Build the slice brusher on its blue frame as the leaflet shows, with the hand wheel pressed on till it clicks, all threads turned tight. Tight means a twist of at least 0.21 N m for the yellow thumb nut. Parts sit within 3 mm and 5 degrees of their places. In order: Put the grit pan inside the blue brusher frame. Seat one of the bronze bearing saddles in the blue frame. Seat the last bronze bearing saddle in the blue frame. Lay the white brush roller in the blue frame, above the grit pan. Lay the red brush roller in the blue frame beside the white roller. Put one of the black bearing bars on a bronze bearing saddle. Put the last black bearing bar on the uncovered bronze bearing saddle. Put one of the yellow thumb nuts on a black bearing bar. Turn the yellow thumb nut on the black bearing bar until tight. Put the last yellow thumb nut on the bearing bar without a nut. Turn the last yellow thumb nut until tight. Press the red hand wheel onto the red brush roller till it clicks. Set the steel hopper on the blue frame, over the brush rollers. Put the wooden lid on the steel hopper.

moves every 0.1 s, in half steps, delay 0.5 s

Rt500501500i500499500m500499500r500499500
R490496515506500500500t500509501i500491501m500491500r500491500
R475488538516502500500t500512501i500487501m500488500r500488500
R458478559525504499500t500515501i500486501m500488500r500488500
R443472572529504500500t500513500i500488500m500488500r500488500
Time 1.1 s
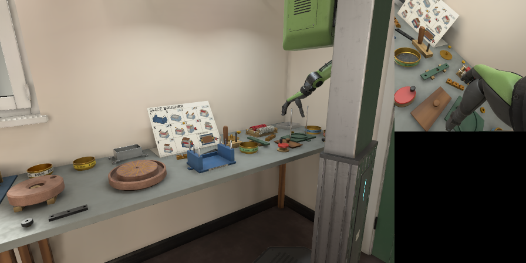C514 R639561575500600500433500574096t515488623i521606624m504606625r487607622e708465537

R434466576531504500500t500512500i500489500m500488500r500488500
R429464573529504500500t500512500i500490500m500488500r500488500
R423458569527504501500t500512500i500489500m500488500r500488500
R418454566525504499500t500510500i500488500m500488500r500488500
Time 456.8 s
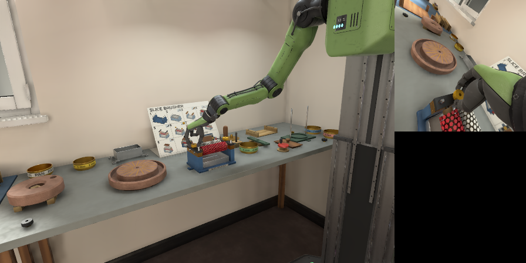C514 R494576504492599509405489530022t514530624i524566625m505566625r490541562e589515521

R500498500492528494500
R498498501492534492500
R499500502492534492500t506523492r500501499
R501500502492534494500
R502498501493528496500
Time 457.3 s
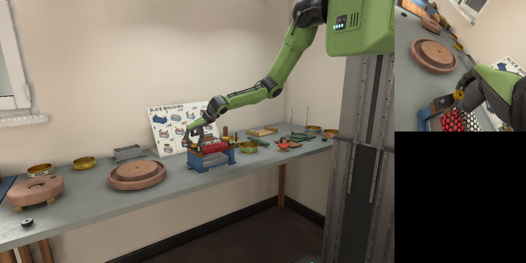C514 R494576503492599508406490532022t513530624i524566625m505567626r490541559e589516521

hold
R502500501
hold
Rt508524492i498489497r500501499
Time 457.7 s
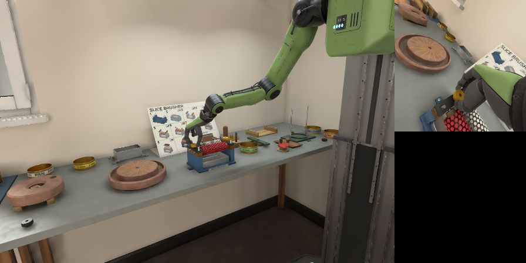C514 R494576503498600504415496553021t512529624i524565625m506566626r490542557e585517517

hold
hold
R502500501497516497500t509524491
R501500502495530495500
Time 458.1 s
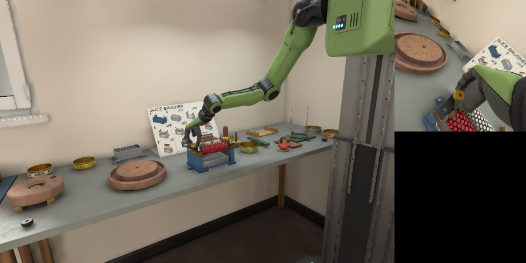C514 R494576503499600501420499561021t512529624i524564625m506566626r490542556e583518515

R501500502492538494500
R501500502493538496500
R503500503493538496500t511524492
R503500503493538496500
R503500503495540495500
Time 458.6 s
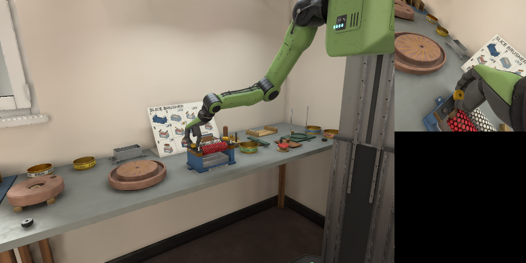C514 R494576503500600500425500566020t512530624i525564625m506566626r490543556e583518515

R504500501495538495500t513524491m500485494
R504500501497526497500
hold
hold
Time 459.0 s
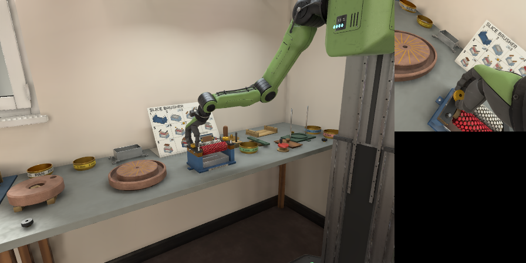C514 R493576503502600494443506582020t510530624i525563625m506567626r490543556e578519510

R502498501500500500500
Rm498483493
hold
hold
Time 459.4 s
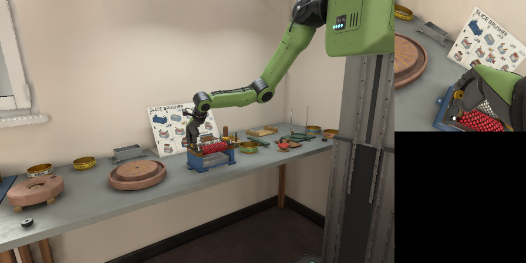C514 R493576503502600491461509592020t516530624i525562625m507568626r490543555e574519506

Rt505520493i498493497m500486494
R504498501t502508498i499497499m500494498
R507500502499504498500t500499500i500501500m500501500
Rt500498500i500502500m500502500
Rt501497500i500503500m500503500
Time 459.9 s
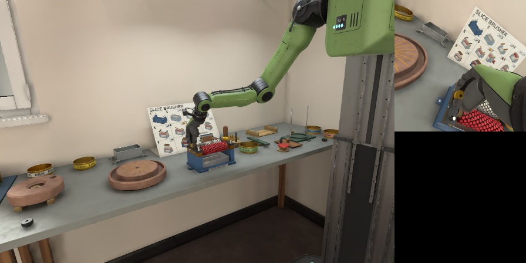C514 R493576503502600491460509591020t516530624i525562625m506568626r490543555e574519506

Rt501497500i500503500m500503500
Rt500493500i499508500m500505500r500498504
R502500499500500500500t499494500i499508500m500502500r500497506
Ri498506500r500498508
Ri499502500
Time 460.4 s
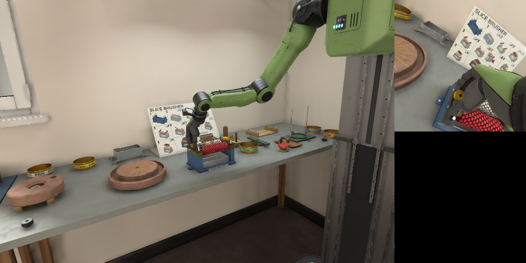C514 R493576503502600491462510592026t516527624i526565625m506570626r490543555e574519506

Ri499500500r500500504
Ri500499500
R500496500
R502482499502502499500r500500501
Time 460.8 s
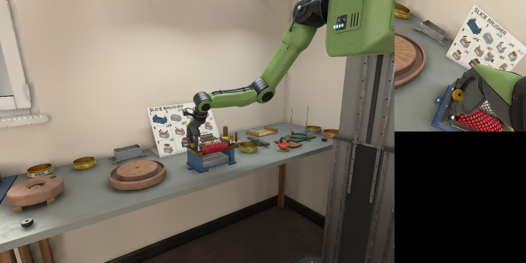C514 R494576504503600491462510592037t516521624i525573625m506574626r490541560e574519506

R506466500504502501500
R507458494506492500500
R508456485506476498500
R507464473507458496500
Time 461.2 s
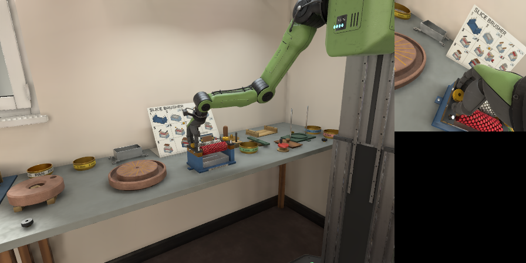C514 R494576504503600491462510592038t516520624i524573625m506574626r490540565e574519506

R508476462507446494500
R511484456509438495500
R513484455509436495500
R515484457512436497500
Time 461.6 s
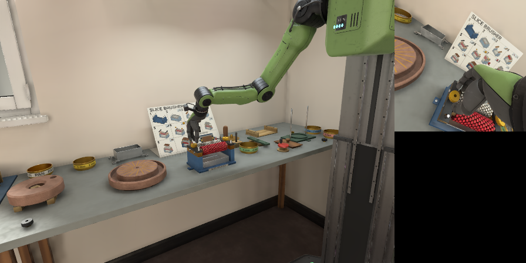C514 R495568502503600494456507590038t516520624i524573625m506574626r490540566e575518509

R517482456512438499500
R519480455515438500500
R521480455515438502500
R521480457516440504500
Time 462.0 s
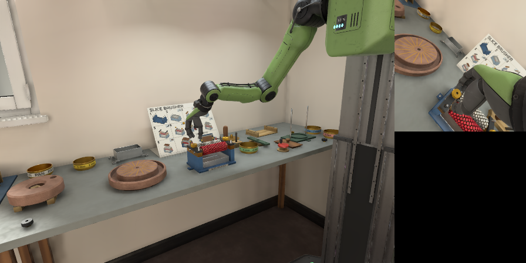C514 R497564495507600503423504564038t516520624i524573625m506574626r490540566e580519511

R522478459516444504500
R519480464514454505500
R515484473512464505500
R510490483507478502500
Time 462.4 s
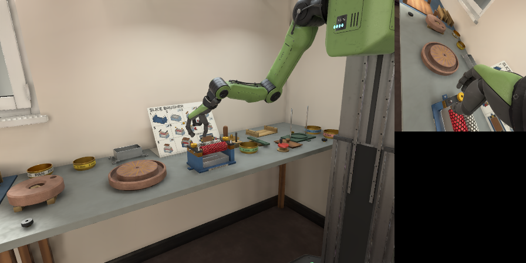C514 R500560488504599514405500530038t516520624i524573625m506574626r490540566e584520513

hold
R501500498500498500500
hold
R500500500
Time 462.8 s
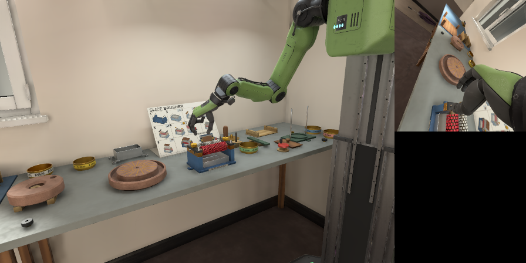C514 R504555480492596526401495490038t516520624i524573625m506574626r490540566e591520514

hold
hold
B499500498
B492500490
R500500500 B482500477
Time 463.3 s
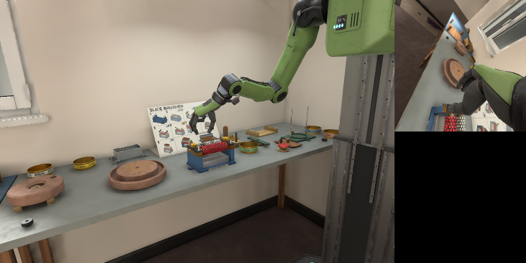C514 R505554479491596527401494486038t516520624i524573625m506574626r490540566e591521514

R505498503 B471501462
R510496506 B461502449
R508496506 B453503439
B446503432
R502498501500502500500 B442504427
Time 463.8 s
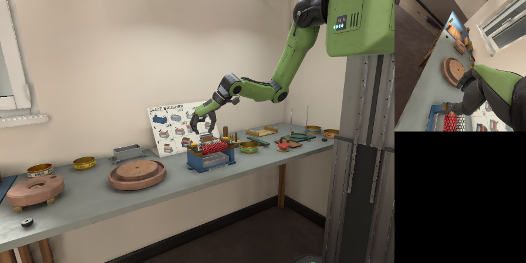C514 R508555483492596527401495489038t516520624i524573625m506574626r490540566e596521517

B439504423
B439505421
B440504424
B444504429
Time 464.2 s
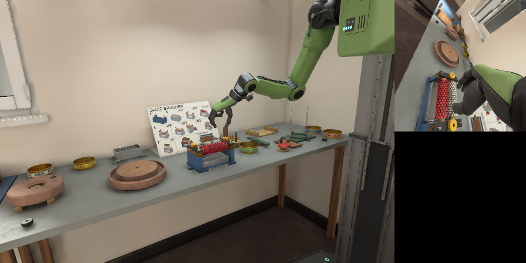C514 R530555509496596528400494503038t516520624i524573625m506574626r490540566e617521527

B449503436
B456503444
R495500497 B465502456
B475501469
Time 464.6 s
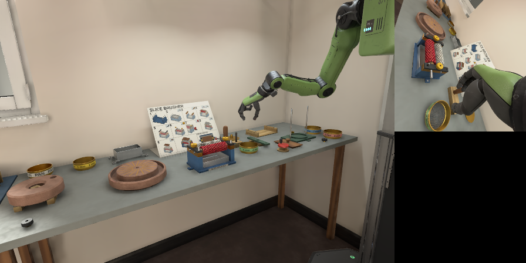C514 R572555540502596528404495526038t516520624i524573625m506574626r490540566e660520538

B486501483
R491502498500498500500
hold
hold
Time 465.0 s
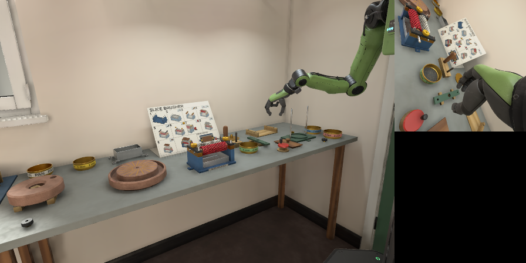C514 R610554557507596527410494543038t516520624i524573625m506574626r490540566e698520540

hold
hold
hold
hold
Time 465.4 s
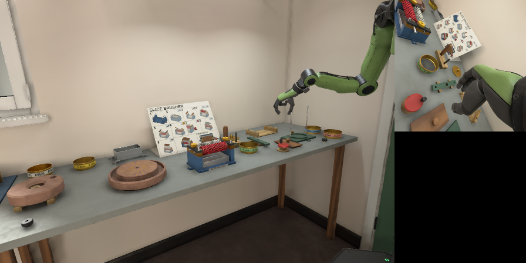C514 R619555560508596527411494546038t516520624i524573625m506574626r490540566e710521539

hold
hold
hold
R498520494501490498500t499496500i500504500m500504499
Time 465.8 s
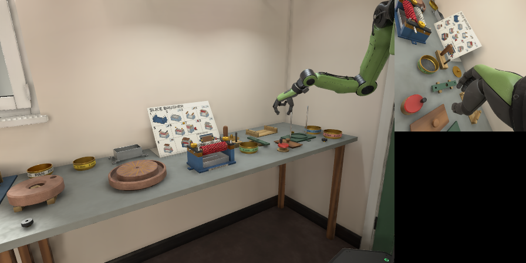C514 R619554560508596527411494546038t516520624i524573625m506574626r490540566e710521539

R492542488505478495500t499488500i500512500m500512499
R491562482506470492500t499482500i500518500m500518499
R490572478508466492500t500485500m500514500
R493576473509464494500
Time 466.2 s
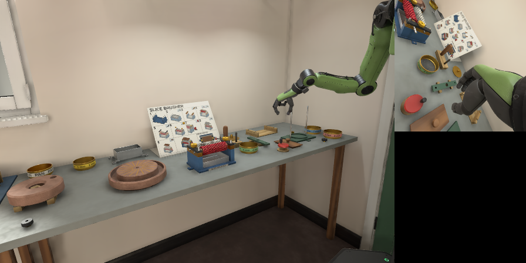C514 R619555560508596527412494546038t516520624i524573625m506574626r490540566e710521539

R495578468511462495500
R499572467512464497500
R500566469510468497500
R501550473508476498500
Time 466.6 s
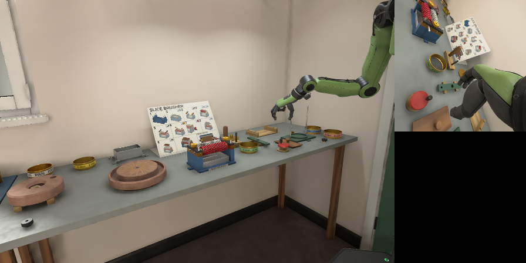C514 R618564558507595531405497532066t515507624i524588625m506588625r490540566e711523535

R502536479506482498500
R501520487504490501500
R500510494
hold
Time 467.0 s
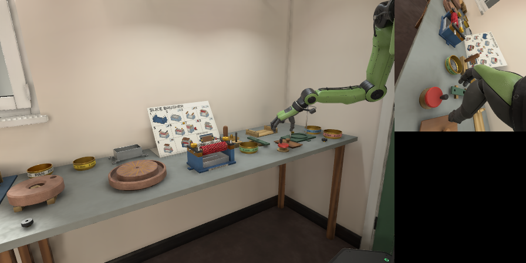C514 R617581552501591540400499503076t515501624i524592625m506592625r490540566e712527524

R499500498500500500500
hold
hold
hold
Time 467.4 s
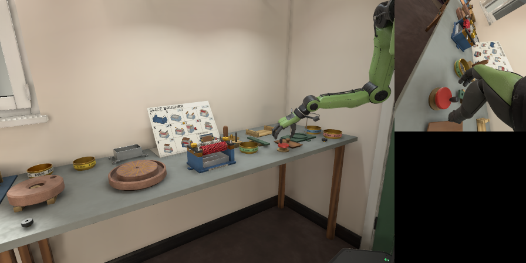C514 R617586549498590543400500495076t515501624i524592625m506592625r490540566e713528521

hold
hold
hold
R498500499
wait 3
R504520501
R506540500500498500500
R504550499
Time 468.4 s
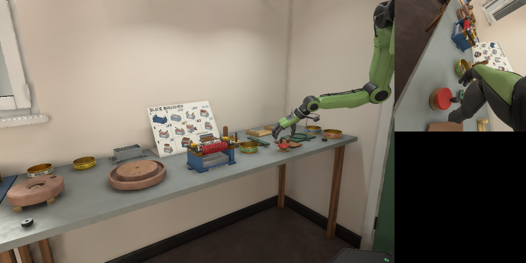C514 R616586549497590543400500494076t515501624i524592625m506592625r490540566e713529520

R499544498498500501500
R499536498498500501500
R500526500
R500514500
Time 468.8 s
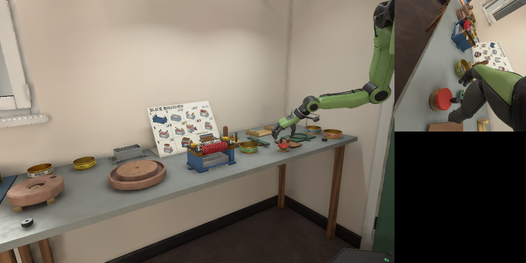C514 R617587549497590543400500494076t515501624i524592625m506592625r490540566e713529520

hold
hold
Rt500506500i500494500m500496500
Rt500507500m500495500
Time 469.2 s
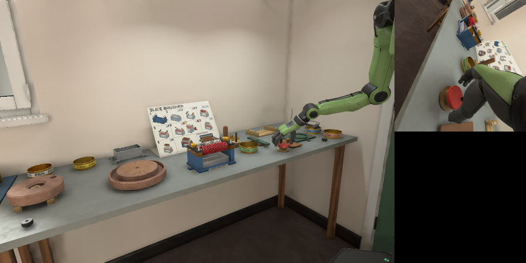C514 R617596549497591542400500493076t515501624i524592625m506592625r490540566e711529518

Rt500506500i500494500m500495500
Rt500506500i500494500m500495500
Rt500505500i500494500m500495500
Rt500505500i500495500m500495500
Rt500505500i500495500m500495500
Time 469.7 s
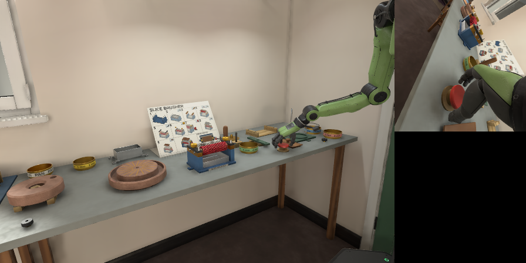C514 R617598549497591542400500493074t515502624i524590625m506591625r490540566e710530518

Rt500499500i500500501m500495500
Rt500499500m500495500
Rt500507500i499497500m500498500
Rt501522497i499490498m500493498r500500498
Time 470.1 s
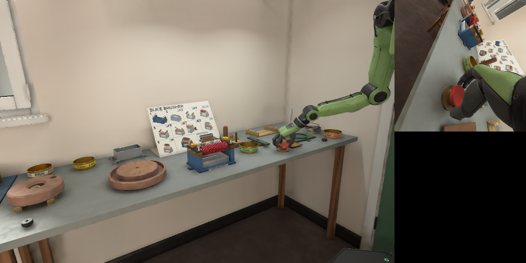C514 R617598549497591542400500493057t515511624i524581625m506584625r490540566e710530518

Rt502534493i499484497m500487496r500500497
Rt503536492i499483497m499484496
Rt503536491i498481496m499483495r500500497
Rr500500497
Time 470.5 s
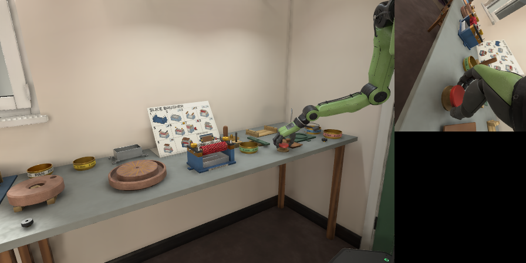C514 R617598549497591542400500493055t515510624i524581626m506579625r490540566e710530518

Ri498481497
Rr500500497
R500498500
R500484500
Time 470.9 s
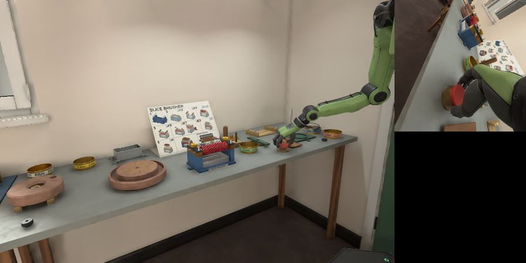C514 R617598549497591542400500493051t515514624i524579625m506579625r490541563e710530518

R502464499502500499500i497483497r500501498
R502440499
R498422499501504502500
R484410496492514508500t502535491m501483496r500501499
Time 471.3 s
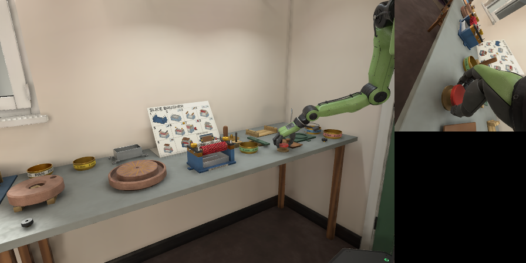C514 R617598549497591542400500493049t515514624i525578625m505579625r490541559e710530518

R467406492484522517500
R453418488474530526500
R447432488467534532500
R447442488465534532500
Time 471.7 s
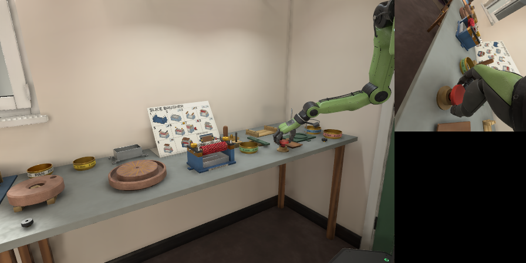C514 R617591549497590543400500493049t516514624i524577625m505579625r490541557e712529519

R452446490467530530500
R462456492471524524500t501535491r499501499
R471466493479516520500
R484482496489508511500
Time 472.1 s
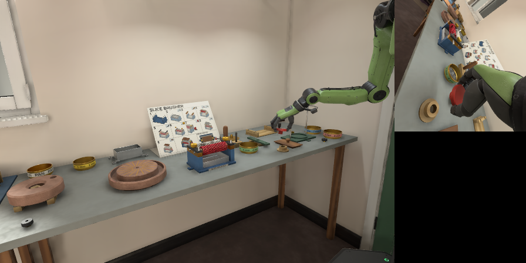C514 R611573547492594534401489508049t516514624i524578625m505579625r490542557e712528523

R494494500
hold
R500500500500500500500
B500500501
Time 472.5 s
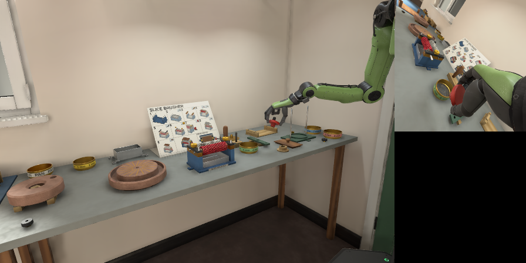C514 R601563544477596515410474534049t516514624i524578625m505579625r490543556e707528523

B505500511
B512500525
R495500497 B517500533
B515500525
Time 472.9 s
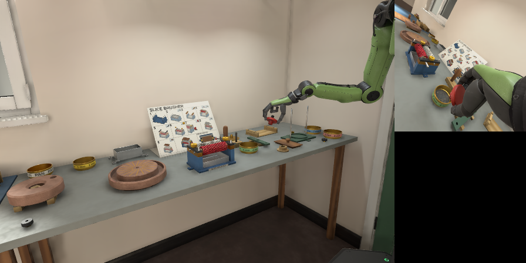C514 R598560543473596511412471538049t515514624i524578625m505579625r489543556e706528524

B508500510
R507496502
R513494503
hold
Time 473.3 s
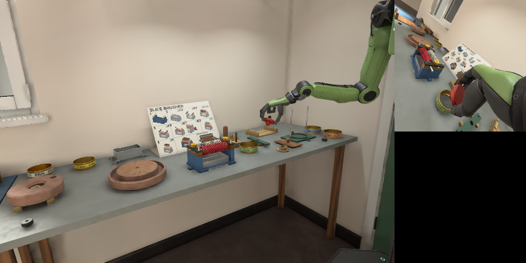C514 R591560537472596509410470533049t515514624i524578625m505579625r489543556e701528524

hold
hold
hold
hold
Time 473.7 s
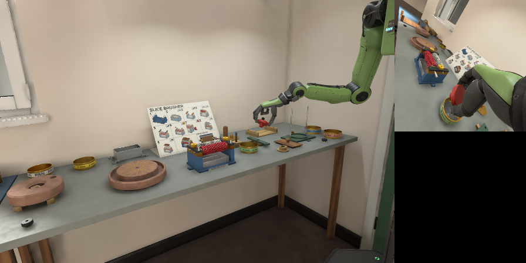C514 R585560535472596509409471531049t515514624i524578625m505579625r489543556e694528524

hold
hold
hold
R481508497488508508500
